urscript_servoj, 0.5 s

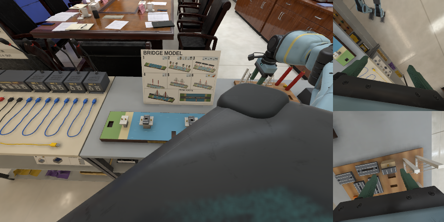R joints 97 86 -100 45 104 -76 89, 283 -807 924, 0 0 -100, 74 -67 0, 64. L joints 126 65 -79 121 -68 109 -119, 358 303 1181, 0 0 -100, 0 100 0, 110. Torso joints 475. Base. Head -38 51. Camera 126 -47 1390, 50 -39 -78, -61 -79 0
servoj([1.7015, 1.5096, -1.7530, 0.7874, 1.8177, -1.3216, 1.5499]) # right
rq_move(107) # right
servoj([2.2060, 1.1269, -1.3829, 2.1095, -1.1782, 1.9087, -2.0754]) # left
rq_move(0) # left
set_torso([0.475])
set_base([0.000, 0.000, 0.0000])
set_head([-0.6614, 0.8912])

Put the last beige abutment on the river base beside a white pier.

servoj([1.6447, 1.4783, -1.7730, 0.7435, 1.8814, -1.2755, 1.5314]) # right
